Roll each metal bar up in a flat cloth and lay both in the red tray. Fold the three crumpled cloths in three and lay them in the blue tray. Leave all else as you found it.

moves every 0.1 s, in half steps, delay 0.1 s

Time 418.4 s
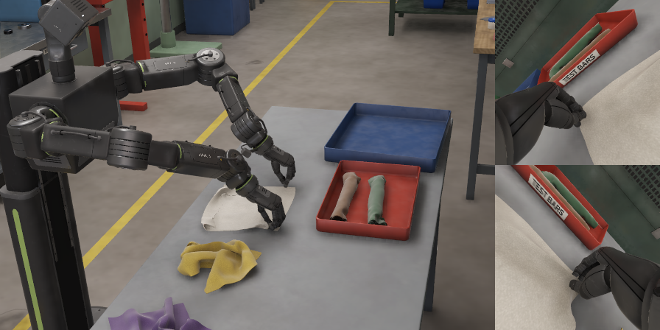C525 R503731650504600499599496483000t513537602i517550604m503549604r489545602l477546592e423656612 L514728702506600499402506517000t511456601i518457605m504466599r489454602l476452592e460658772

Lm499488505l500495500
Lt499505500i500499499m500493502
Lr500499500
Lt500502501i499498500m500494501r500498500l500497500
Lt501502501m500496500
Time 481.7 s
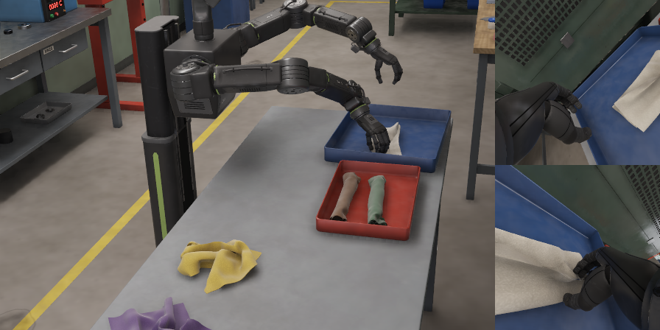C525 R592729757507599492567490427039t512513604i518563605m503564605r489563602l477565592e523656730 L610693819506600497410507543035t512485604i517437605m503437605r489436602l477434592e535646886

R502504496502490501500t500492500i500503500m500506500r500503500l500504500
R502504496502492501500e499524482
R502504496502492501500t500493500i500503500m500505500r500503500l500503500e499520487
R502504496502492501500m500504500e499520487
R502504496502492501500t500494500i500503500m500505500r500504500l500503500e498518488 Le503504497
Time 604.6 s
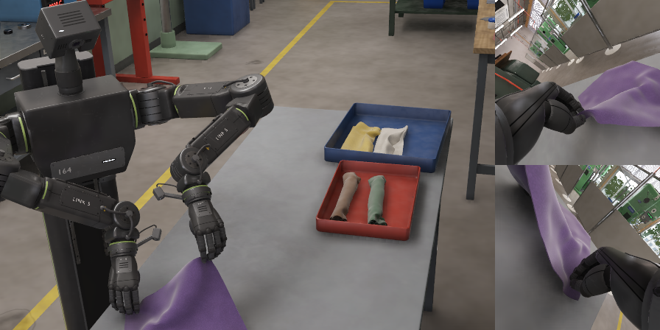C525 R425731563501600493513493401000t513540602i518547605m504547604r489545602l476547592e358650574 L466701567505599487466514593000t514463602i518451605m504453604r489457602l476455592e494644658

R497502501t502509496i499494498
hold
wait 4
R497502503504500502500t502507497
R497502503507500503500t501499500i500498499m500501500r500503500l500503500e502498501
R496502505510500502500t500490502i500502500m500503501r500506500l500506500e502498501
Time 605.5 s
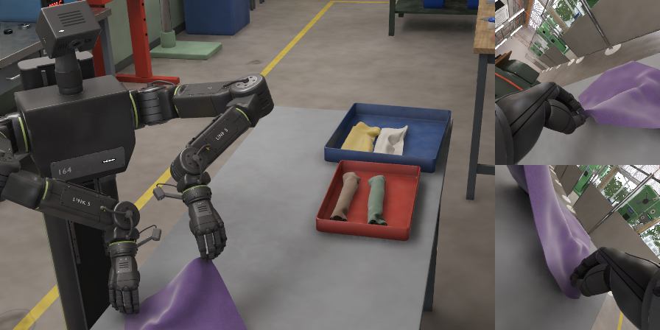C525 R425731563502600492513492401000t512541602i517547605m504546604r489544602l476546592e358650574 L466701567505599487466514593000t514463602i518451605m504453604r489457602l476455592e494644658

R498502506510500502500t500488502i500503500m500504501r500506500
R497500507511500500500t500487502i500507501m500507501r500507500l500507500
R497500507511500500500t500488502i501506501r500504500l500504500
R497500507511500500500t500484502i501510501m500509501r500506500l500506500
R497502507510500502500i501508501r500503500l500503500
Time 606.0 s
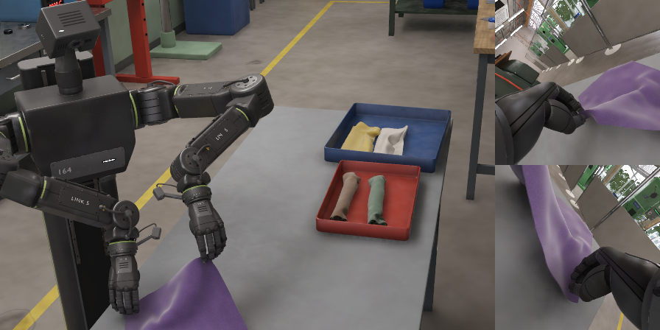C525 R425731564500600499513499401007t512531603i517551604m504551604r489552602l476554592e357649574 L466701567505599487466514593000t514463602i518451605m504453604r489457602l476455592e494644658

R497502507t501484501i500512501m500510501r500506500l501506500
R497502507r500503500l501503500
R497502507t500492500i500512501m499511501r500506500l500506500
R496502509503500499500t499500500i500510501m499509501r500505500l500505500
R496502509504500500500t499501500i500511500m500510500r500506500l500506500
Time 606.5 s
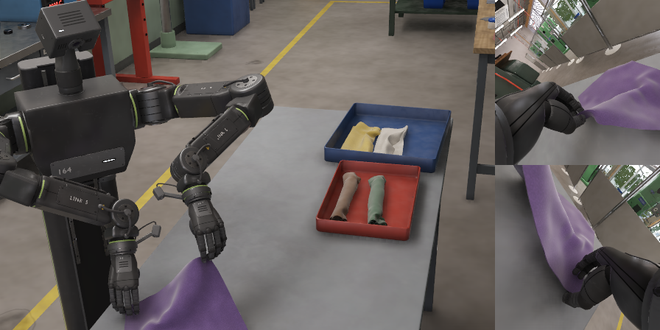C525 R424731566499600503513503401036t513513605i518561605m503562605r489558602l477560592e356649574 L466701567505599486466514593000t514463602i518451605m504453604r489457602l476455592e494644658

R496504509t499500500i500510499m500509500r500506500l500506500
R496504509t500498500i500509499m500508500r500505500l500505500
R496504509t500496500i500508499m500507500r500505500l500505500
R496502509500500500500
R497502507498500499500t500496500i500504500m500506501r500504500l500503500
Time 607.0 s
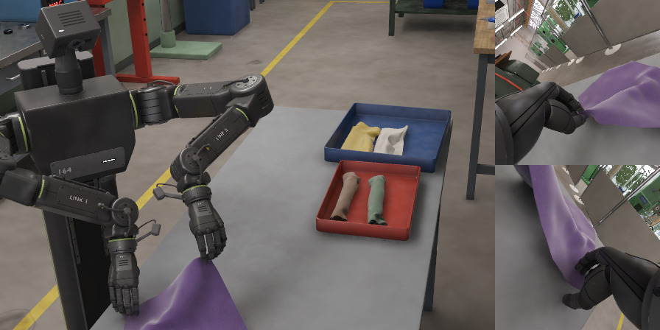C525 R424731568500600504513504401048t512512605i518574605m503572604r489567602l477569592e356649574 L466701567505599487466514593000t514463602i518451605m504453604r489457602l476455592e494644658

R497502507496500500500i500500501l500503500
R497504507496500500500t500496500i500497501m500505501r500504500
R498504510496500500500i500496501l501501500
R499504508496500498500i500496500m500503501l500502500
R497504507m500501501
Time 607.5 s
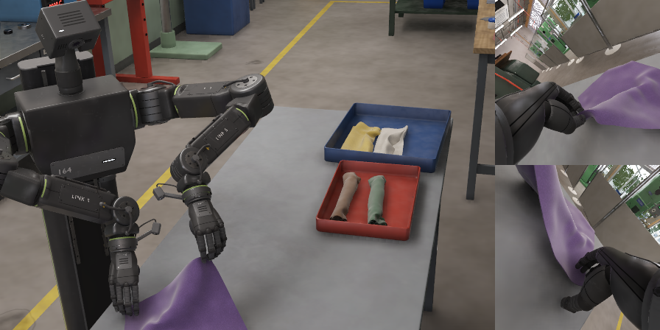C525 R424731569500600501513501401056t512507605i518575605m503576605r489572602l477573592e357649574 L466701567505599487466514593000t514463602i518451605m504453604r489457602l476455592e494644658

Ri500497500
R497504503500500500500m500498501
Rm500497501
Rm500496501
Rm501495501
R497504501t500501500m500495500r500499500l500499500 L497496497
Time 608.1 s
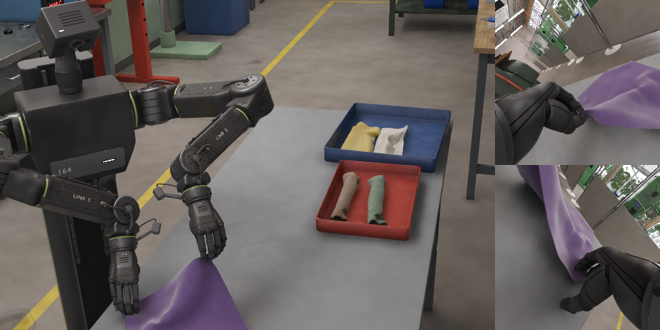C525 R424731569500600499513499401056t512506605i518572605m503578605r489573602l477575592e358649574 L466701567505599487466514593000t514463602i518451605m504453604r489457602l476455592e494644658

Rm500495500 L491494490
R498504499t500502500i500499500m500495500l500498500 L488490482498502499500
R498504499500500500500t501503500i500498500m500499500r500496500l500496500 L485490478
Rt501508500i500495500m500499500r500496500l500496500 L486490477498502499500
R498504499t501514499i500492500m500497500r500496500l500497500 L486490477498502499500
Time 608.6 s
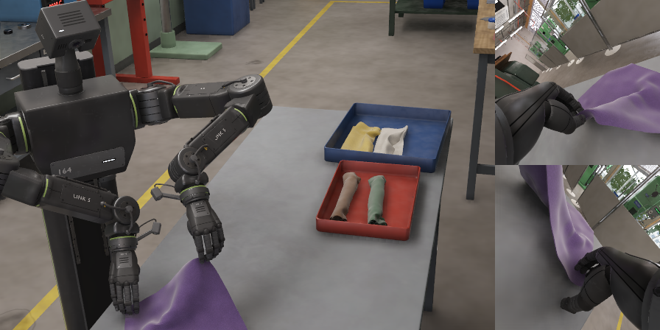C525 R424731569500600499513499401053t512507605i518571605m503574605r489571602l477572592e358649574 L465700564505599486467515593000t514463602i518451605m504453604r489457602l476455592e493644656

R497504497498500499500l500498500 L486490477496502498500
Rt501517498i500492499m500495500r500497500l500497500 L484488476
R497504497t500496500i500502500m500496500r500501500l500501500 L484488476496502498500
R496504498497500501500t500491501i500504500m500496501r500501500 L484488476
R498504499t499486501i500506501 L488492482498502499500
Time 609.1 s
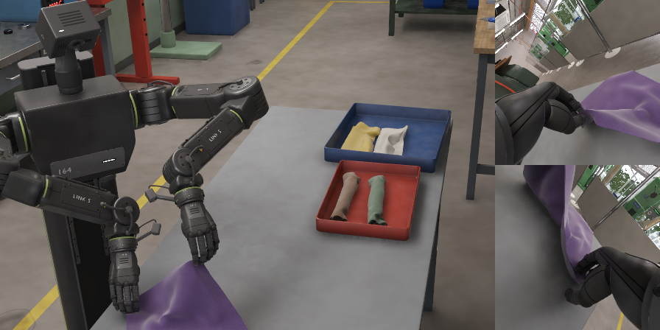C525 R424731569501600498513498401032t513521603i518563605m503569605r489567602l477568592e358649574 L462698559506599485468517593000t514463602i518451605m504453604r489457602l476455592e490644652

Rt499487501i500504500m500498501 L491494490
Rt499488500i500501500
Rt499489500i500499500
hold
hold
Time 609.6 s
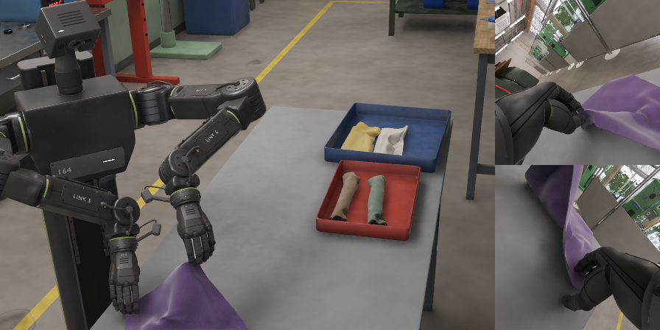C525 R424731568500600497513497401045t512510604i518569605m503567605r489568602l477570592e358649574 L461697557506599484469517593000t514463602i518451605m504453604r489457602l476455592e489644650

R499504502500506500500t500500501i500499500r500499500l500499500
R502504501498512499500t501505501i500498500m500498500r500494500l500494500e519504506
R502506501498518499500t501512499i500495499m500497499
R502506501496520500500t502514499i500495499m500497499l500495500e531494514
R503506499496522500500t504519497i500493499m500496499r500498500 L500500500
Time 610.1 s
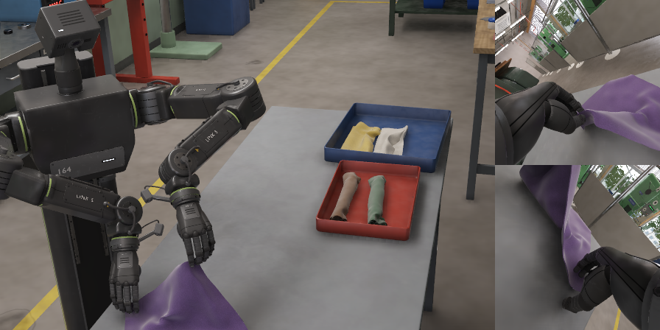C525 R424731568500600497506497400043t510510604i517565605m503565605r489563602l477565592e359649575 L460697557506598484469517593000t514463602i518451605m504453604r489457602l476455592e489643650

R503506497496520500500t503515498m500496499r500497500l500497500e534490517
R503506497496514500500t503515497i500493499m500494499r500495500l500496500
R502504496496508500500t501495502i500502501m500501501r500501500l500501500e523488512
R499502497t501490502i500504501
R499502497t500488503i500504502m500502502r500502500l500502500
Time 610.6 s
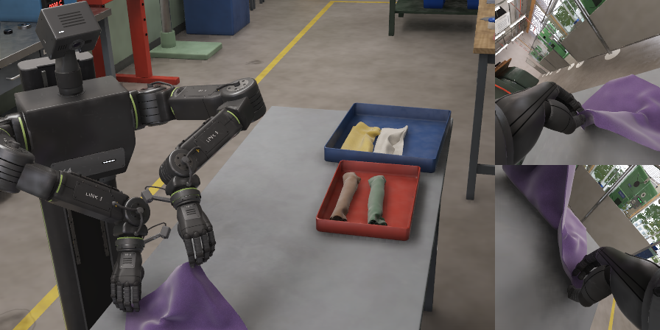C525 R425731568500600494496494400021t513526602i517559605m503560604r489560602l477562592e365647577 L461697557506598484469517593000t514463602i518451605m504453604r489457602l476455592e489644650

R498504499t500488503
R499504497t500494502i500497500m500498500r500497500l500498500
R497504497t500500501r500494500l500493500
R497506497497500501500t500499501i500496500m500496500r500497500l500498500
R495506496t501502500i500497500m500498500r500495500l500494500
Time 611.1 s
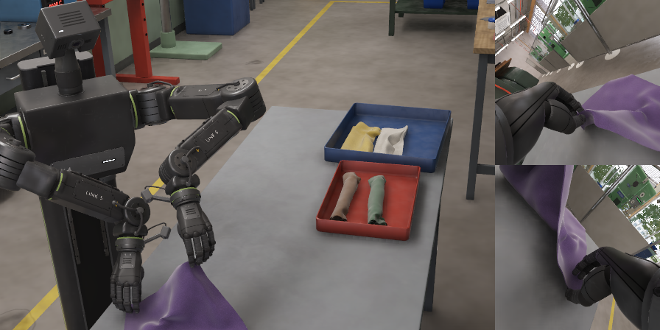C525 R425731567500600494495494400026t512522604i517559605m503560605r489558602l476560592e365646578 L461697557506598484469517593000t514463602i518451605m504453604r489457602l476455592e489644650

R496506494t501509498i500494499m500497499r500496500
R496506494t501516496i500491498m500496499r500495500l501495500
R497506492t501514496i500493498
R496504494498498499500t501512496i500494498m500496499r500498500l500498500
R495502496498494499500t501508497i500494498m500496499r500498500l500497500
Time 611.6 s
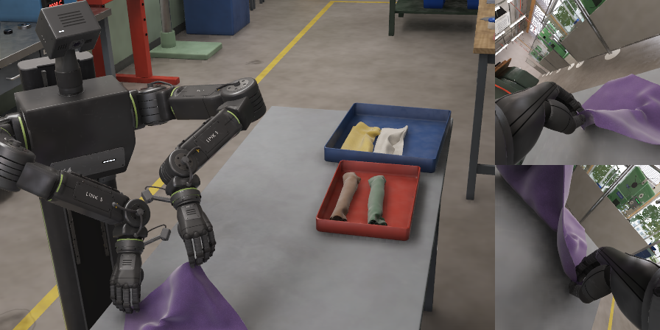C525 R425731565499600493495493400006t513534601i517551604m503554604r489552602l477554592e365647578 L461697556506599484469517593000t514463602i518451605m504453604r489457602l476455592e489644650

R495500496498492499500
R495500496500490500500r500498500
R496500494500490500500t500505499i500496499m500498500r500498500l500498500
R498500495500490500500
R497500497500490500500i500495499r500498500
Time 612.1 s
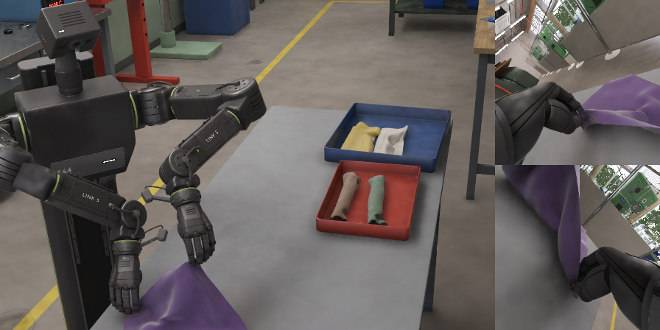C525 R425731564500600493501493400000t514537600i518549603m503551603r489550602l477551592e364646577 L461697557506598484469517593000t514463602i518451605m504453604r489457602l476455592e489644650

R497500497500490500500t500506498m500498500r500498500l500498500
R497500497500490500500i499494499
R497500497500490500500m500498500r500498500
Rt501507498i499493498m500498500l500499500
Rt501508497r500498500l500498500
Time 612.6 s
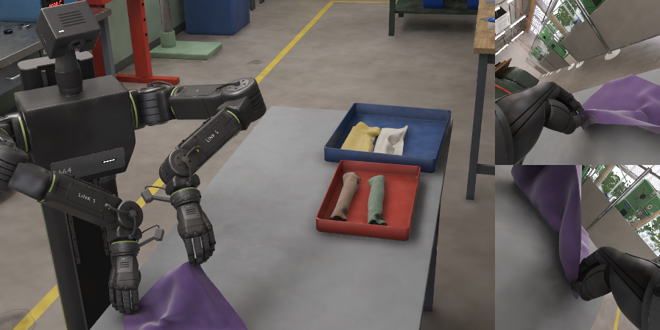C525 R425731564500600493508493401000t513537601i517548604m503549604r489547602l477549592e362646576 L461697557506598484469517593000t514463602i518451605m504453604r489457602l476455592e489644650

Ri500493498m500498500
Rt501508497r500498500
Rl500499500
R498502499t501509497i500492498m500499500l500499500
Ri500492497m500499500r500499500
Ri499491497l500498500
Rt501510496m500498500r500498500
Ri499491497
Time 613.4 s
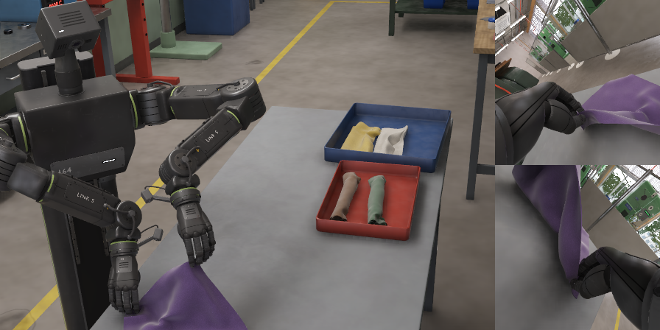C525 R425731563501600493509493401000t513539602i518547605m503546604r489544603l476546592e361646576 L461697557506598484469517593000t514463602i518451605m504453604r489457602l476455592e489644650

hold
Rl501499500
Ri500490496m500498499
Rr500499500
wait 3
R499496502e504496502 Lt501489496i500509497m500503499
R498492499500498500500e501490503 Lt501488495i500510496
R498484499498498499500t502510496 L501498503
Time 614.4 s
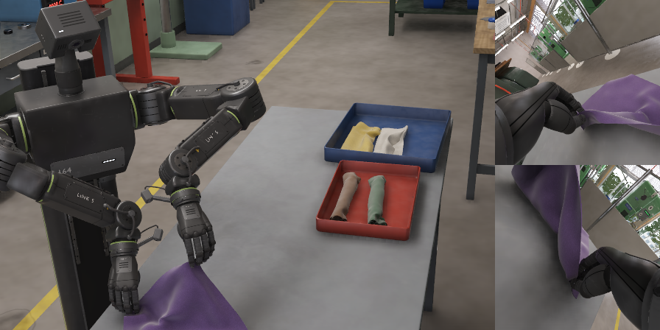C525 R425731563501600493509493401000t513539602i519547605m503544604r489542603l477544592e361645576 L461697557506598484469517593000t514463602i518451605m504453604r489457602l476455592e489644650

R496478498 Li499510496m500504498
R496474498498498499500 L500498504
R494472498498498499500l500499500
R493470495496496500500t502510495
R492468494496494500500 L501498503m500504499
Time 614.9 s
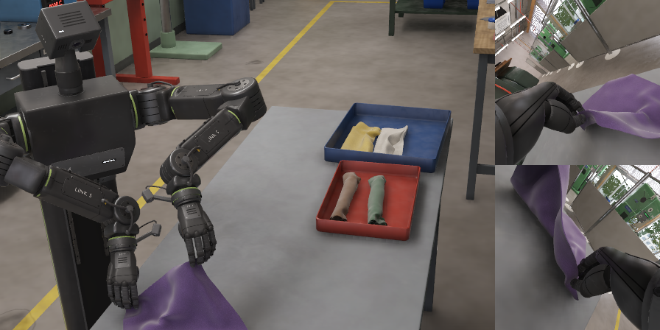C525 R424727563501600492511492401000t513539602i519547605m503544604r489542603l477544592e360642576 L461697557506598484469517593000t514463602i518451605m504453604r489457602l476455592e489644651

R491464490496494500500 L500498504500502500500
R490460487496492498500 L502498505
R489458484496492498500
R488454482496492500500e473468501 L503496503
R487454479496492500500e475470502
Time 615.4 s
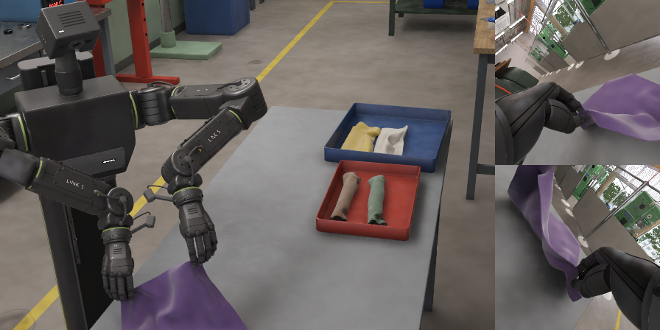C525 R423720560502599489515489402000t513539602i519547605m503544604r489542603l477543592e356637576 L462697557506598484469517594000t514463603i518451605m503453605r489457602l476455592e490644651

R487452479496492500500e472468503 L503496503
R488452477496492498500e469474502 L505496504
R487452475496492498500e469476502 L506496502
R489452471496492498500e469478502 L506496502500502500500
R489452469496492498500e471480503 L506496502
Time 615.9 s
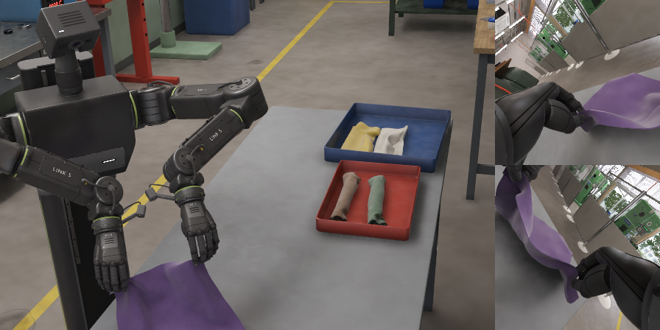C525 R421710555503599486521486403000t513540602i519547605m503544604r489542603l477543592e349631577 L463697558506599484470517594000t514463603i518451605m503453605r489457602l476455592e490644652

R489450465496492498500 L505496504
R489448465496490498500 L507494505
R489446460496490498500 L506494502
R490450463496490498500 L506494502
R492464473t502510496
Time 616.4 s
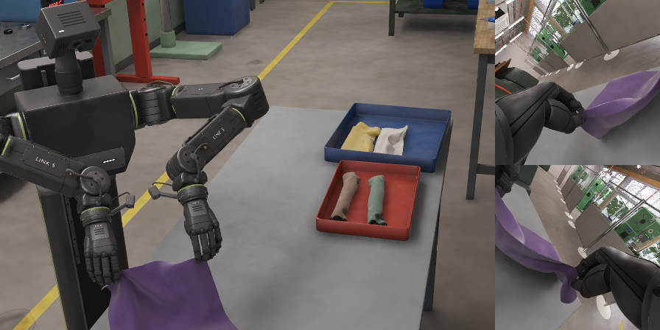C525 R419700548505599484527483405000t513540602i519547605m503544604r489542603l477543592e342627577 L464696558505599484470517594000t514463603i518451605m503453605r489457602l476455592e491643653

hold
hold
hold
R499498502
hold
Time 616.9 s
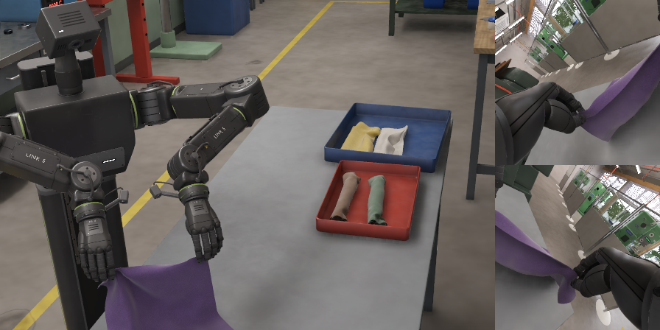C525 R418696544506598483529482406000t513540602i519547605m503544604r489542603l477543592e339626577 L465696558505599484470517594000t514463603i518451605m503453605r489457602l476455592e491643653

hold
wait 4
R506488501 L505488504498500499500
R513476499497498501500 L513476506496498498500e502488510
R520466500496498500500 L519466506e503484512
R522462501496496498500 L521464507496498498500e504484515
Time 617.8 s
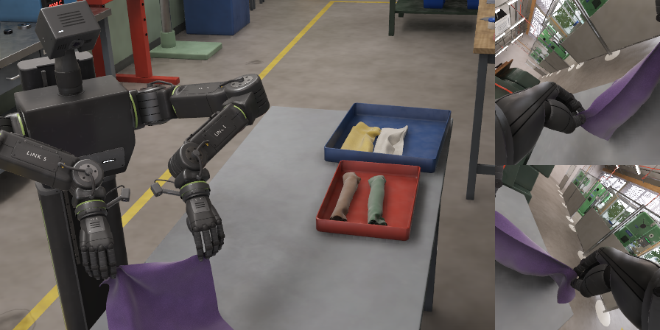C525 R420694544505598483530482406000t513540602i519547605m503544604r489542603l477543592e340625578 L466694558506598483470518594000t514463602i518451605m503453605r489457602l476455592e491643654

R523462501496496498500 L521462507496496498500
R523462501496496498500 L519464506496496498500t501488495
R523464501496498498500e519486511 L519462506496496498500
R524464500494498498500 L521462507496498498500
R524464500494498498500 L523464508496498498500
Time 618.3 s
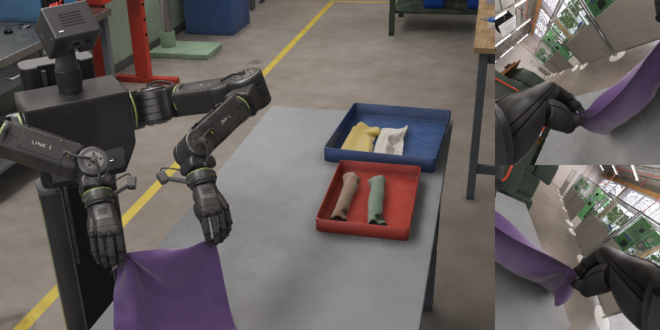C525 R425686544507598480532479407000t513540602i519547605m503544604r489542603l477543592e342622579 L471686559507598480468521592000t514463603i518451605m503453605r489457602l476455592e492640658

R525464502494496498500 L523464508496498498500r500501500
R525464502 L523464508496496498500
R525464502496496498500 L522464505496496498500
R524464500496496498500 L522464505496496498500
R524464500494496498500 L524464506494496498500
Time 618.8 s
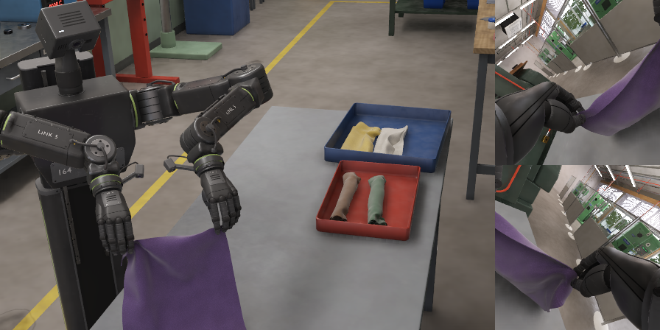C525 R430679544508597478534476409000t513540602i519547605m503544604r489542603l477543592e346620581 L476679560508597478467523591000t514463603i518451605m503453605r489458602l476455592e494638661

R526462500 L523462508
R525462502494498498500 L525462508494496498500e503488514
R527464503494498498500 L525464508e501484513
R525464502494496498500 L525464507494498498500e503490514
R527464503 L524464506494498498500e502492512
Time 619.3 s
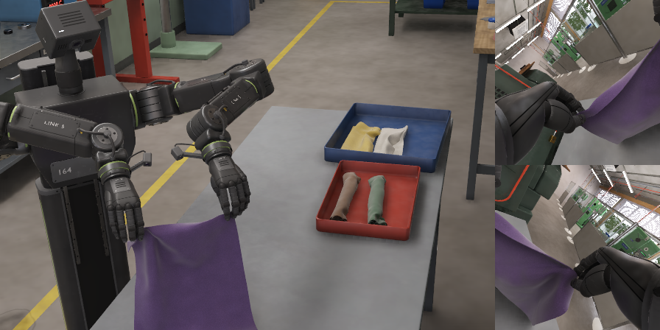C525 R436672543510596475535473410000t513540602i519547605m503544604r489542603l477543592e349618583 L481672561510596475465527590000t514463603i518451605m503453605r489458602l476455592e494636665

R527464503495496496500 L524464506494496498500
R527464503e518510499 L525464508
R527466503494498498500 L525464508496496498500
R527466503494496498500 L525464507496496498500
R527466503 L525464507
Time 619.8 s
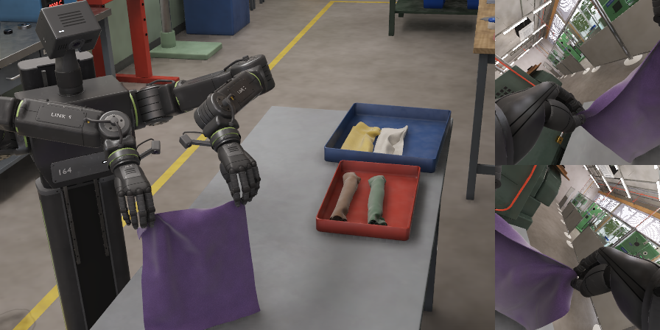C525 R442665544512595472536470412000t513540602i519547605m503544604r489542603l477543592e353618584 L487665562512595472463530588000t514463603i518451605m503453605r489458602l476455592e495634668

R528464501494496498500 L527464507494498498500
R527464503 L527464507494498498500
R529466504494496498500 L527466507494496498500
R527468503 L525468507
R518476503 L517476505
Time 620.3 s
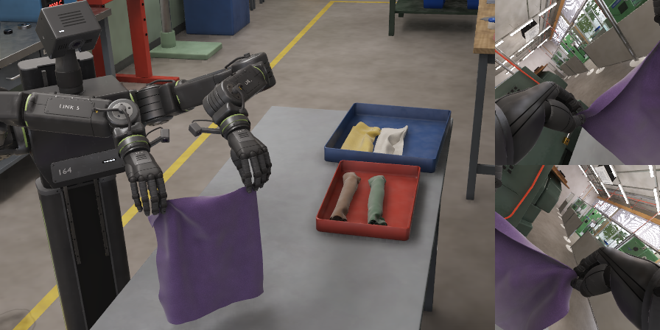C525 R449658544513594469539467414000t513540602i519547605m503544604r489542603l477543592e357618586 L493658563513594470462533586000t514463603i518451605m503453605r489458602l476455592e496633670

R508486501 L509486504498498499500
L501492503
hold
hold
hold
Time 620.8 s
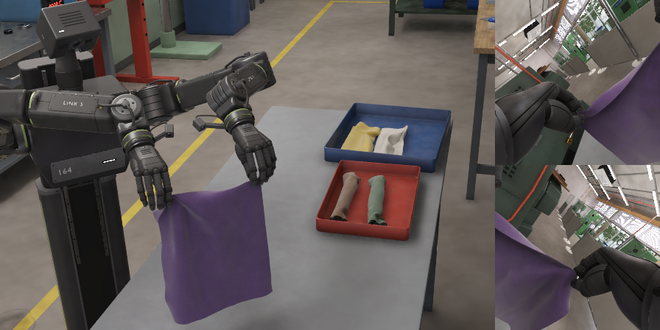C525 R451656544514594469539466414000t513540602i519547605m503544604r489542603l477543592e359618587 L495656564514594469461534586000t514463603i518451605m503453605r489458602l476455592e496633671

hold
hold
R495498502 L495498502
hold
hold
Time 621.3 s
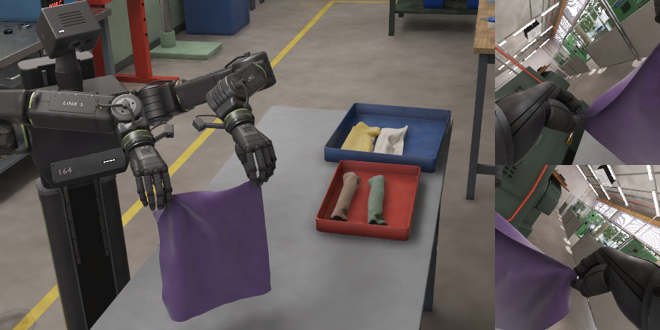C525 R451656544514594469539466414000t513540602i519547605m503544604r489542603l477543592e359618587 L495656564514594469461534586000t514463603i518451605m503453605r489458602l476455592e496633671

hold
hold
hold
hold
hold
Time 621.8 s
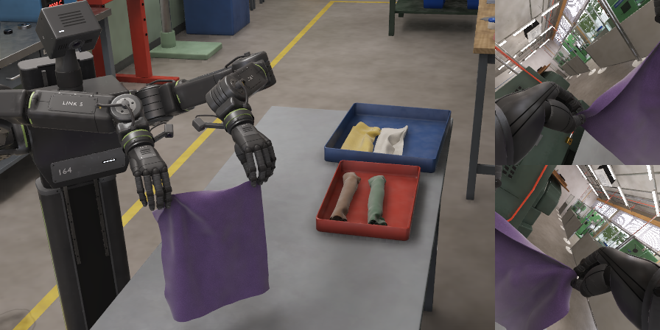C525 R451656544514594469539466414000t513540602i519547605m503544604r489542603l477543592e359618587 L495656564514594469461534585000t514463603i518451605m503453605r489458602l476455592e496633671

hold
hold
hold
hold
hold
hold
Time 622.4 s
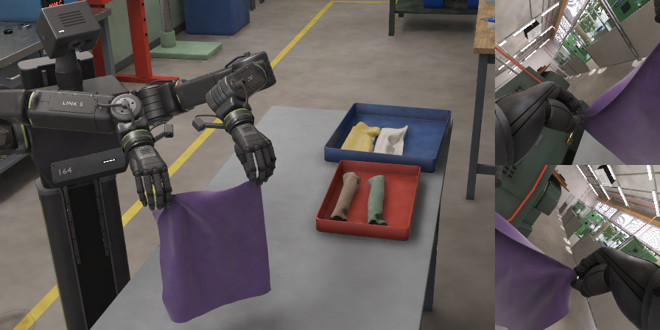C525 R451656544514594469539466414000t513540602i519547605m503544604r489542603l477543592e359618587 L495656564514594469461534585000t514463603i518451605m503453605r489458602l476455592e496633671

hold
hold
hold
hold
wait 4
R493494495498496499500 L493494495500502500500
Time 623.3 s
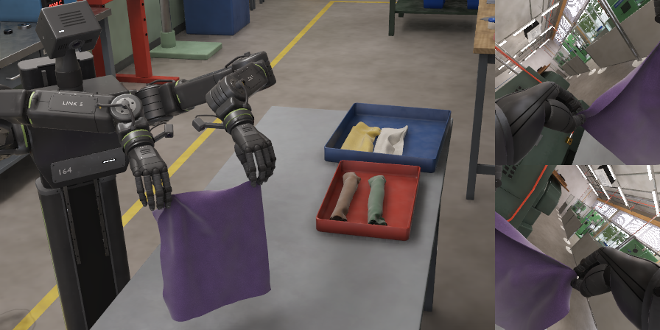C525 R451656544514594469539466414000t513540602i519547605m503544604r489542603l477543592e359618587 L495656564514594469461534585000t514463603i518451605m503453605r489458602l476455592e496633671

R487488490498492499500 L488490486498502499500
R485484485499488497500 L486486481498504499500
R481484483499486497500 L484486478
R481484483499486497500 L485486478498504499500
R483484484498486499500 L485486480
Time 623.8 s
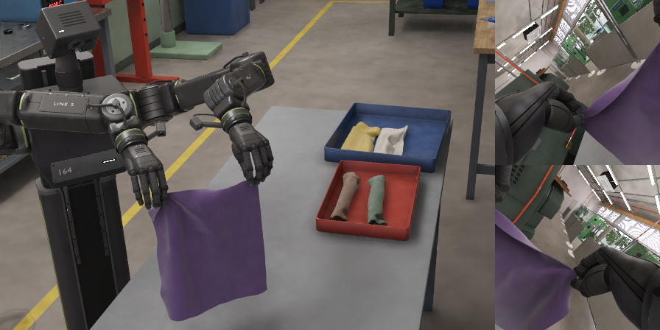C525 R449654541517594469544465417000t512540602i519547605m503544604r489542603l477543592e356618586 L493654561514594468463535586000t514463603i518451605m503453605r489458602l476455592e495632669

R483484484498486499500 L486486481498502499500
R483484484498486499500 L486484481498502499500
R483484484499486497500 L487484479499504497500
R483484484499486497500 L485484478
R483484484498486499500e481502494 L485486478496504498500
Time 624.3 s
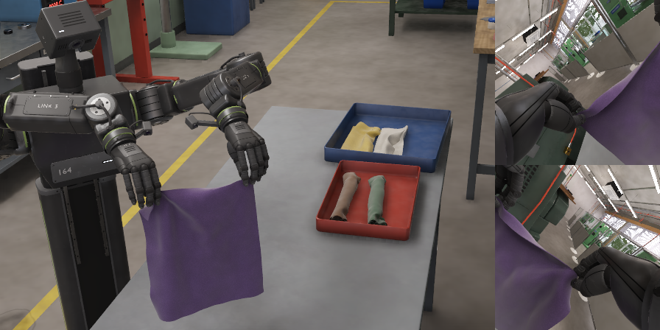C525 R446651538520593470552464423000t512540602i519547605m503544604r489542603l477543592e350619583 L491651556514593467465536587000t514463603i518451605m503453605r489458602l476455592e493631665

R483484484498486499500 L485486480e485490478
R483482484498486499500 L486486481
R483482484499486497500 L486484481498502499500
R484484482499488497500 L485484478498504499500
R483486484498488499500 L487484479
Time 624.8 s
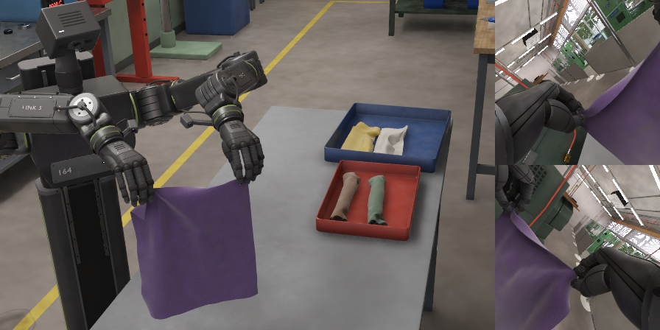C525 R443647534524593471559463428000t512540602i519547605m503544604r489542603l477543592e345619582 L488649552513593466466537587000t514463603i518451605m503453605r489458602l476455592e490629661

R488490488
R492492494500494500500 L493494495
hold
hold
R498498504
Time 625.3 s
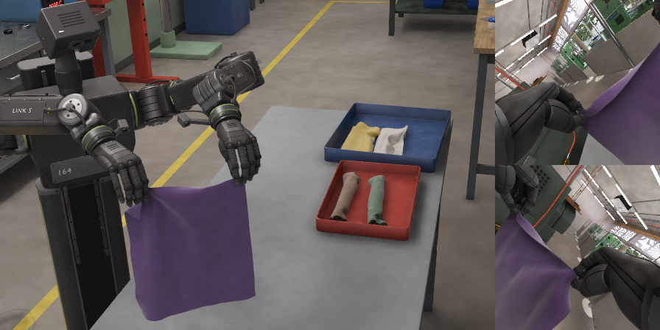C525 R442646532525593472562462432000t512540602i519547605m503544604r489542603l477543592e343621581 L487647549513593465468537587000t514463603i518451605m503453605r489458602l476455592e488629658

hold
hold
hold
R498500504
hold
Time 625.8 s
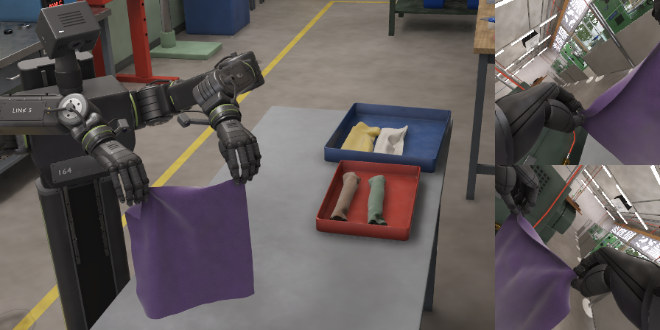C525 R442646532525593472562462432000t512540602i519547605m503544604r489542603l477543592e343621581 L487647549513593465468537587000t514463603i518451605m503453605r489458602l476455592e488629658

hold
hold
hold
hold
hold
hold
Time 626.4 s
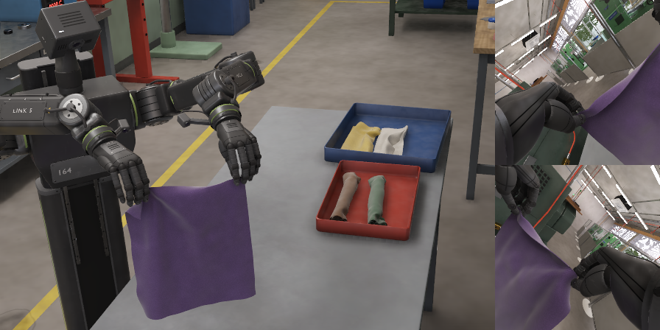C525 R442646532525593472562462432000t512540602i519547605m503544604r489542603l477543592e343621581 L487647549513593465468537587000t514463603i518451605m503453605r489458602l476455592e488629658

hold
hold
hold
hold
hold
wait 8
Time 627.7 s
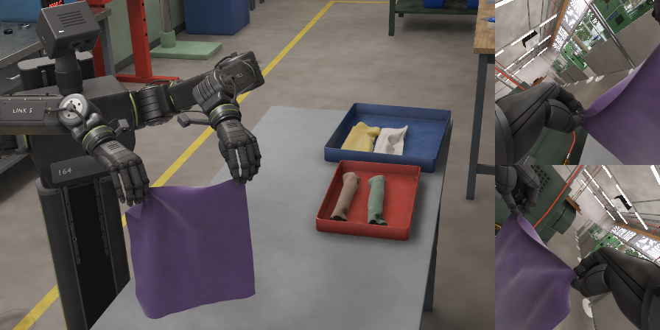C525 R442646532525593472562462432000t512540602i519547605m503544604r489542603l477543592e343621581 L487647549513593465468537587000t514463603i518451605m503453605r489458602l476455592e488629658

hold
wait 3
B499499504
B498496514
B496493528
B494489541
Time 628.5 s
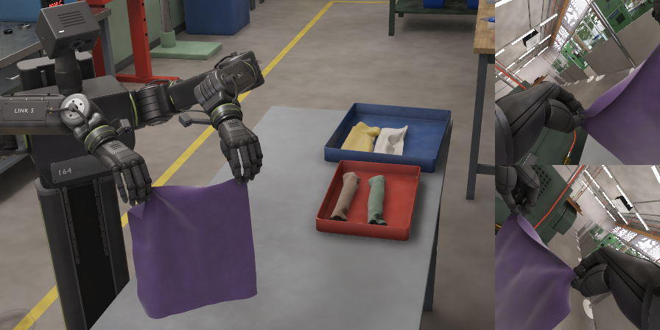C525 R444646534526593473564462433000t512540602i519547605m503544604r489542603l477543592e344621580 L489647551513593465466537586000t514463603i518451605m503453605r489458602l476455592e488629660

B492486553
L497496503 B491483563
B490482570
R497498501 B489480574
B489480576
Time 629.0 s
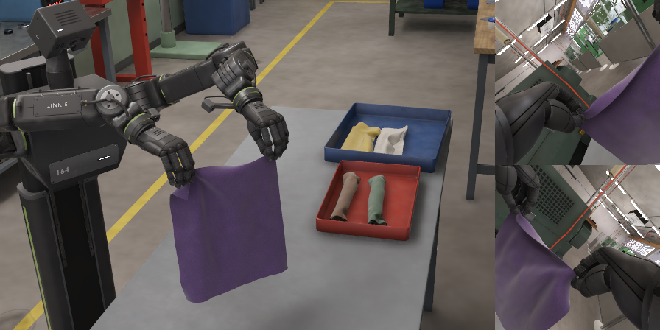C525 R464646551531593478576462447000t512540602i519546605m503544604r489542603l477543592e357620577 L505647577520593468449537578000t514463603i518451605m503453605r489458602l476455592e482629684

B489480575
B490481570
B491483563
B492486554
B494489543
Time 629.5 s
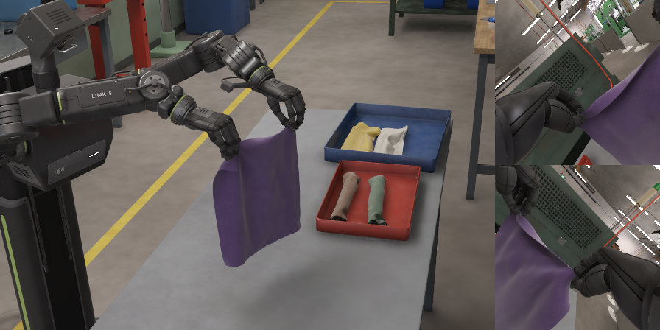C525 R484646580535593487587462469000t512540602i519546605m503544604r489542603l477543592e374621576 L517647616528593475431538562000t514462603i518451605m503453605r489458602l476455592e467629713

B496492530
B498496516
hold
hold
hold
